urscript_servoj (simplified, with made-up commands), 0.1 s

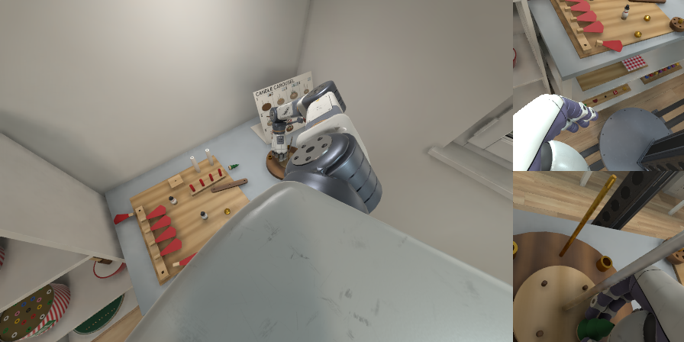R joints 43 71 -89 47 122 -78 -161, 290 -634 816, 3 -12 -99, -57 82 -12, 16, tips 15 30 125, 24 61 125, 7 61 126, -10 42 59, -22 40 54. L joints -57 39 48 133 95 -92 -11, 151 333 1006, -57 -37 -74, -79 49 37, 96, tips 15 12 123, 21 -106 124, 4 -106 125, -13 -107 122, -28 -104 102. Torso joints 821. Base. Head -58 55. Camera 88 -61 1521, 30 -49 -82, -85 -53 0
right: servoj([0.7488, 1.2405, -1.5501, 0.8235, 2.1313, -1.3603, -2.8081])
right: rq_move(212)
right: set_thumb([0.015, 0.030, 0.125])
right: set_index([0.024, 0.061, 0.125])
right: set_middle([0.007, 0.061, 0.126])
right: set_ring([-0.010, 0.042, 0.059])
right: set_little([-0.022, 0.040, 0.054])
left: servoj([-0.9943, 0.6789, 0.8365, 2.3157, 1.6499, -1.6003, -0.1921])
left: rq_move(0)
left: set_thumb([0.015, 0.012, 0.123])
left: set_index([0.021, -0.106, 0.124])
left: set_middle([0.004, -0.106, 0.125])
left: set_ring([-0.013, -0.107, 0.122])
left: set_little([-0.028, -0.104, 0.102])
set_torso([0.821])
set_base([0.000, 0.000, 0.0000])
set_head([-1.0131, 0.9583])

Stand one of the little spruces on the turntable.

right: rq_move(207)
right: set_thumb([0.015, 0.028, 0.125])
right: set_index([0.024, 0.063, 0.125])
right: set_middle([0.007, 0.063, 0.126])
right: set_ring([-0.010, 0.041, 0.060])
set_base([0.000, 0.000, -0.0001])
set_head([-1.0114, 0.9584])
